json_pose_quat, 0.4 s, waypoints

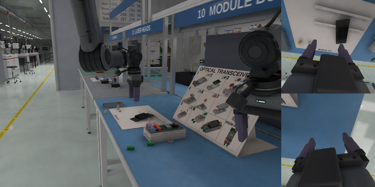R 258 -260 146, 26 -3 -97, 3 -100 4, 94. L 385 426 99, -1 -2 -100, -31 -95 2, 74. Base. Camera -209 -427 341, 58 78 -21, 80 -60 0
{"right": {"position": [0.258, -0.260, 0.146], "rotation": [0.019, 0.991, 0.020, 0.131], "gripper": 0.094}, "left": {"position": [0.385, 0.426, 0.099], "rotation": [0.009, 0.988, -0.157, -0.002], "gripper": 0.074}, "base": [0.000, 0.000, 0.000]}

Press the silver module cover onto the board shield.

{"left": {"position": [0.390, 0.572, 0.099], "rotation": [0.002, 0.987, -0.158, -0.003]}}
